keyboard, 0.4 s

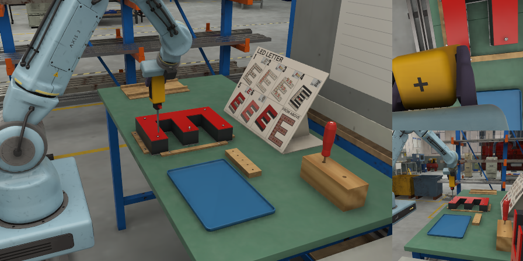R -105 376 1176, -26 80 54, 90 0 44, 41. Base. Camera 622, 0 42 91, 100 -1 0

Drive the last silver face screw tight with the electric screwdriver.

> d62 r10 w28 e28 x9
